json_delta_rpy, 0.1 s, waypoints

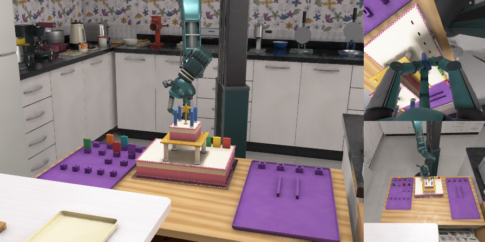R 154 379 175, -2 -6 -100, -99 -14 2, 4, tips 0 -7 148, 15 9 151, -6 3 148. Base. Camera 347 1959 653, -11 -95 -29, -99 12 1

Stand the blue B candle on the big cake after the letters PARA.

{"arm": {"position": {"x": -21.3, "y": -3.0, "z": -25.1}, "rotation": {"roll": 3.3, "pitch": -0.8, "yaw": -1.6}, "grip": 0.05, "thumb": {"thumb_x": 0.0, "thumb_y": 13.2, "thumb_z": -8.2}, "index": {"index_x": -28.0, "index_y": -16.0, "index_z": -20.0}, "middle": {"middle_x": 19.0, "middle_y": -11.0, "middle_z": -15.0}}}
